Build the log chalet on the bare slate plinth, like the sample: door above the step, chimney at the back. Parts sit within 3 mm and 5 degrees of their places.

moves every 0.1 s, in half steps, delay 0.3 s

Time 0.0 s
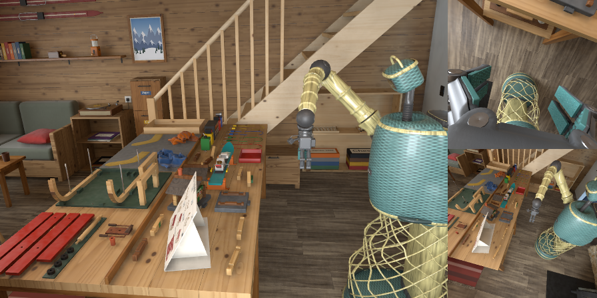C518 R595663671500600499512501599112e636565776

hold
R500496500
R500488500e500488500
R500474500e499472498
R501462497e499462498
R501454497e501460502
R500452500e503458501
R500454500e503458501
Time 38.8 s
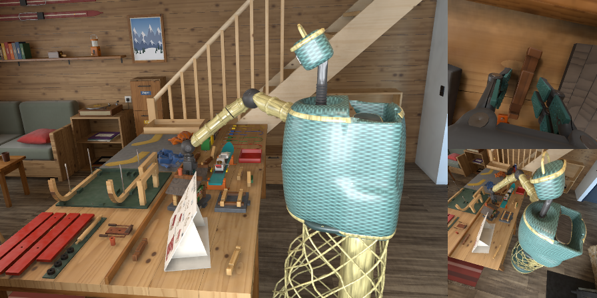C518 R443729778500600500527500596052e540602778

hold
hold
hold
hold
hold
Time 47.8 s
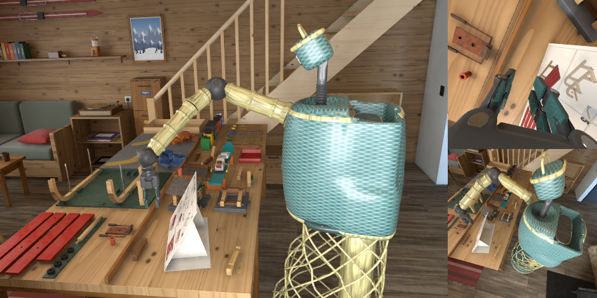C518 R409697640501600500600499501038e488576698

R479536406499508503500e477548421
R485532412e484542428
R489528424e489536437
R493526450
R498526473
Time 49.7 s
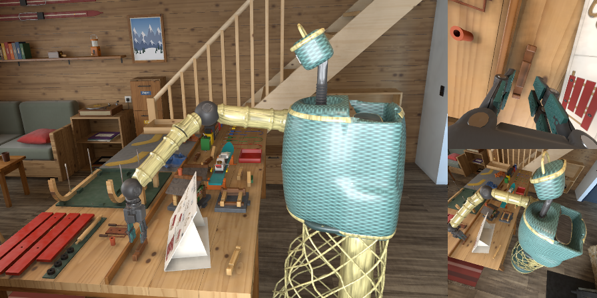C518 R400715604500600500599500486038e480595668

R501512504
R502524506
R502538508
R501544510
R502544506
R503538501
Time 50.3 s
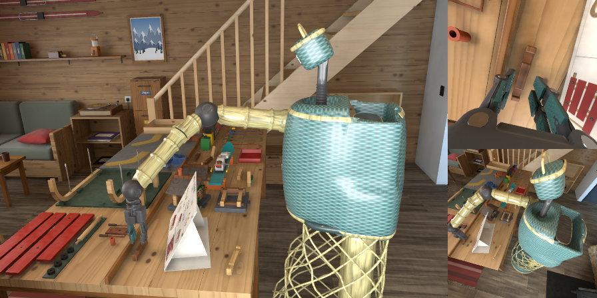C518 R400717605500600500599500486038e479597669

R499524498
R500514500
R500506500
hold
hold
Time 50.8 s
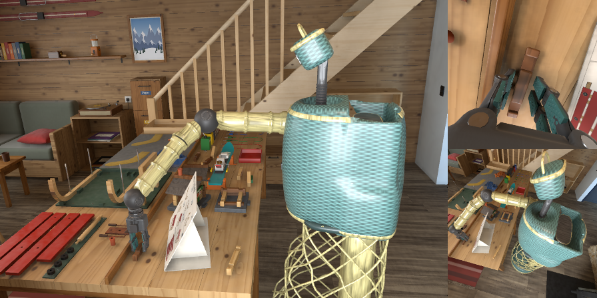C518 R401728606500600500599500486038e478604669

R500498500500500500475
hold
hold
R502500499
hold
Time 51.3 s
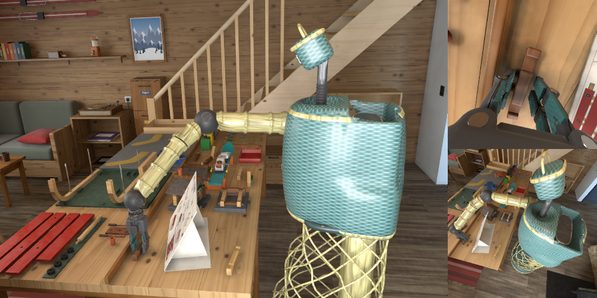C518 R400729606500600500599500486024e478605668

hold
hold
R500482500e501484496
R501462502
R512438511
R524424524500498500500
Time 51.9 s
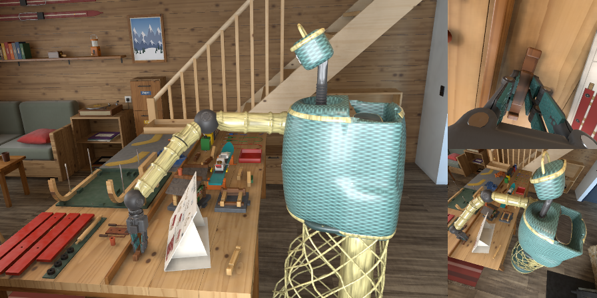C518 R401729606500600500599500486021e479604668

R530412537500494500500
R537408545501490497500e523412554
R538410549501486497500e528414556
R539410551499482498500e530422564
R540412555499478498500e534428569
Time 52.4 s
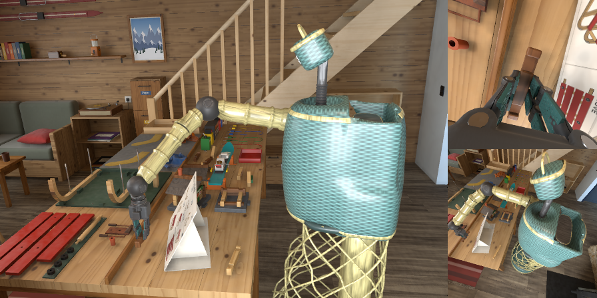C518 R406709612499600500599501489021e483583679

R541416556501476497500e539434570
R541418558501474497500e540442569
R542420560501472497500e546444574
R543422564499472498500e549448577
R546426565499472498500
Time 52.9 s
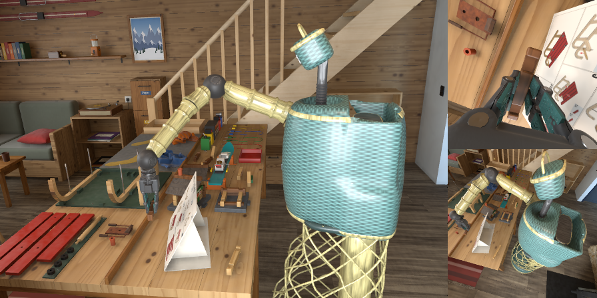C518 R416688625499600500600501506021e491566693

R547428569501472497500
R549432570501470497500
R550434572501468497500
R552440574501470497500e564472576
R556446577501470497500e570474577
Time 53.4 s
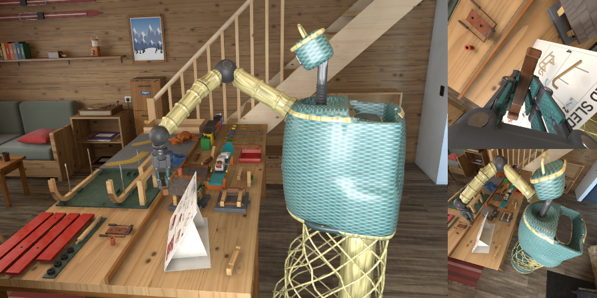C518 R430665644499600500594501534021e508550719

R560452578501468497500e573482580
R563462581501468497500e574492584
R566470582499468498500e576498583
R572484582499468498500
R573498580501470497500
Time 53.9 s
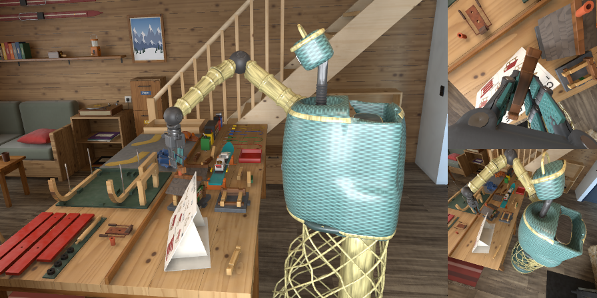C518 R445650664499600500580501561021e528544741

R574514575501470497500
R575528571501470497500
R576546562501470497500
R573558553502470499500
R569572541502472499500
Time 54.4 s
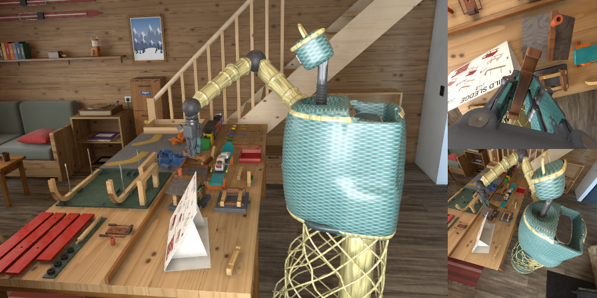C518 R465649686500600499558501581021e550549763

R565578532501474497500
R562586525499474498500
R556588518500476500500
R554594510500478500500
R549592503500480500500
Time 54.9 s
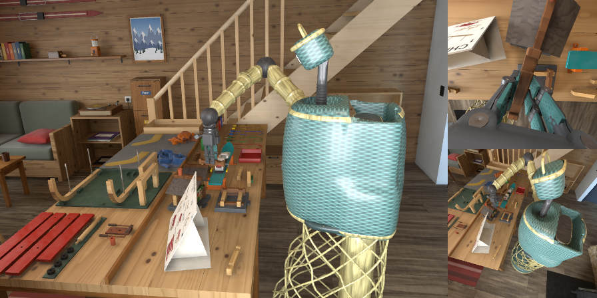C518 R485667698500600500535500594021e561561776

R546596498502482499500
R542596495502486499500
R535588491500492500500
R529576491
R517558493
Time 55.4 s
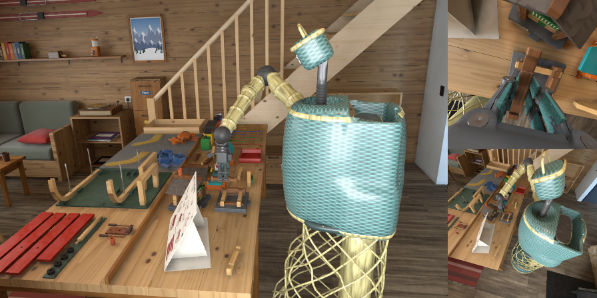C518 R498691700500600500517500599021e560571780

R505542496
R499526498e490522503
R500514500e496516501
hold
R502500499
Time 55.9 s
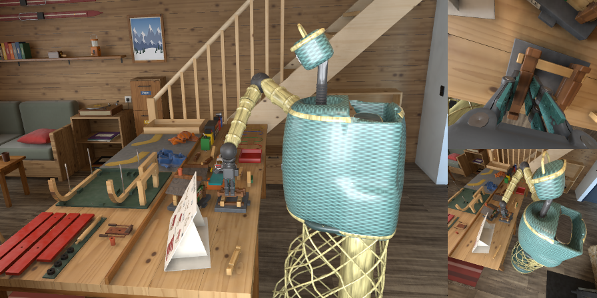C518 R504710698500600500514500599021e552580779

hold
R499500498
hold
hold
hold
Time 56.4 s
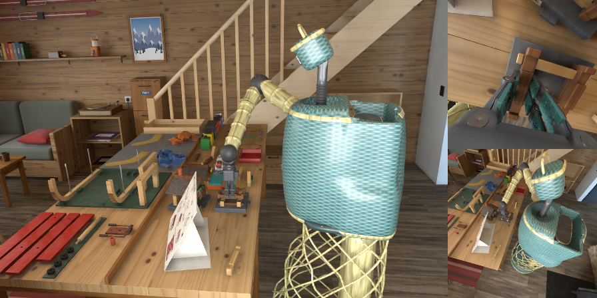C518 R504712698500600500514500599021e551582780

hold
hold
R499498498
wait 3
R502504499
R503510501
R501514502
R501516502500502500500
R502516499
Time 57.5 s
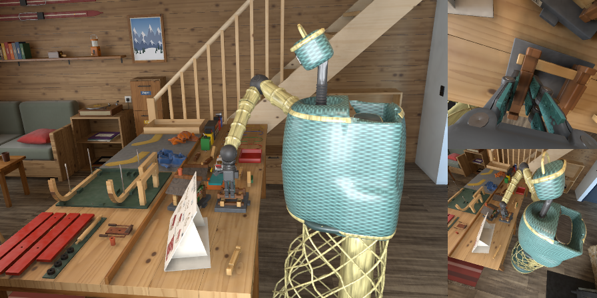C518 R504713698500600500514500599021e551582780

R502514499
R500512500
R497510499
R499508498
R500506500
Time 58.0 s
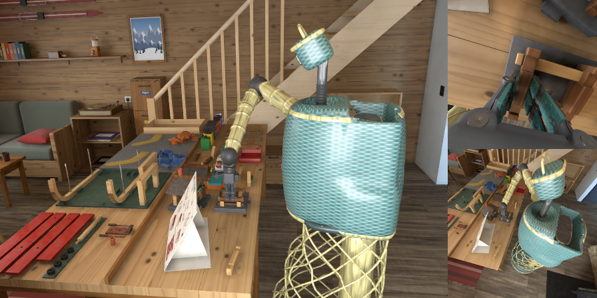C518 R504717698500600500515500599021e549585780

hold
hold
hold
R500500500
hold
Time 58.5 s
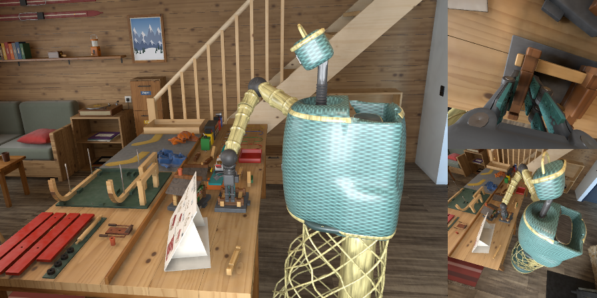C518 R504719698500600500515500599021e549585779

R501500502
hold
R502502499
hold
hold
R500500500
hold
hold
hold
R499500498500500500530
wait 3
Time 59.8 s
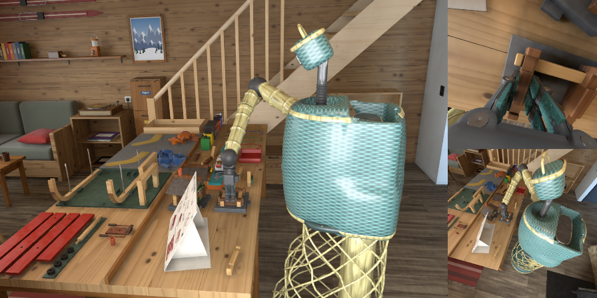C518 R504719699500600500515500599022e549585779

hold
hold
R500484500
R501466497
R502444485500504500500
R499430465500512500500
